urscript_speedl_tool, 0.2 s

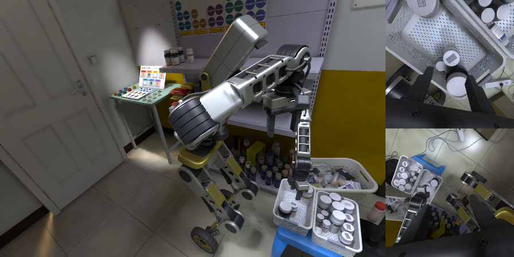R 222 337 460, 0 100 0, -98 0 -18, 64. L 405 859 611, -1 100 1, -7 1 -100, 54. Base. Camera 1448, -8 53 84, 99 15 0

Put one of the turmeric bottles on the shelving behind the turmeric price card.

speedl(in_tool([0.000, 0.000, 0.000, 0.00, 0.00, 0.00]), a=5) # right
rq_move(106) # right
speedl(in_tool([0.005, 0.010, 0.065, 0.00, 0.00, 0.05]), a=5) # left
rq_move(129) # left
set_base([0.000, 0.000, 0.00])
